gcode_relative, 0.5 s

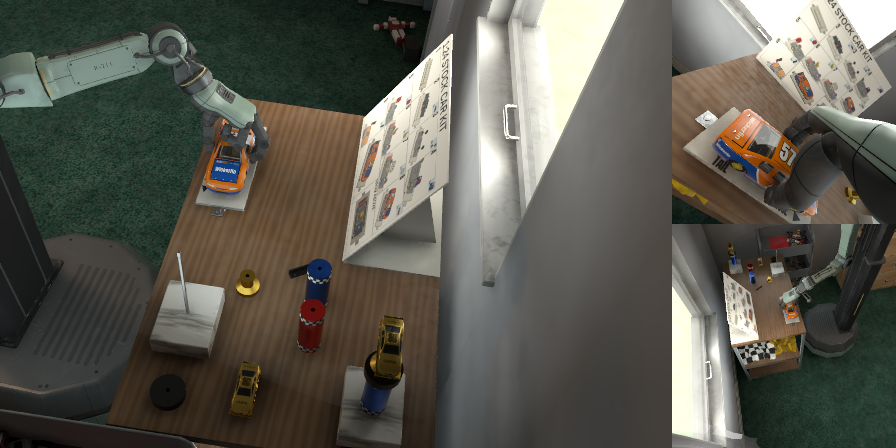R 448 143 826, 0 -17 -99, 100 6 -1, 72, tips 18 10 148, 30 100 150, 8 101 149, -13 51 68. Camera 760 -844 1850, -5 63 -77, 98 18 9

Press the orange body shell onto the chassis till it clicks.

G91 G1 X-0.1 Y0.1 Z0.0 A0.0 B0.0 C0.0 S75.0
M100 (thumb) -5.2 -53.8 12.7
M100 (index) 1.8 27.5 3.4
M100 (middle) 0.9 27.6 5.9
